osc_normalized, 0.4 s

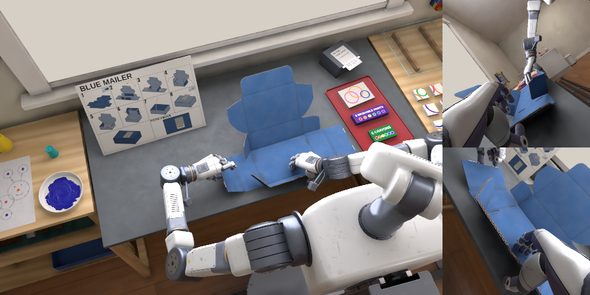R 381 -52 19, -4 0 -100, 87 50 -3, 58, tips 15 11 124, 22 83 125, 4 83 125, -12 84 121, -27 86 109. L 442 216 52, 6 -67 -74, -7 74 -67, 29, tips 16 -16 107, 16 -77 108, 6 -44 75, -10 -40 66, -21 -39 59. Base. Camera -97 369 1349, 44 -11 -89, -24 -97 0

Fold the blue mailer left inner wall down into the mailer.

[0.000, 0.000, 0.000, 0.000, 0.000, 0.000, -0.38, 0.000, 0.000, 0.000, -0.007, -0.002, 0.000, 0.000, 0.000, 0.000, 0.000, 0.000, 0.000, 0.000, 0.000, 0.000, 0.004, -0.045, 0.103, -0.279, -0.027, 0.004, 0.39, 0.000, 0.000, 0.000, 0.000, 0.000, 0.000, 0.000, 0.000, 0.000, 0.000, 0.000, 0.000, 0.000, 0.000, 0.000, 0.000, 0.000, 0.000]
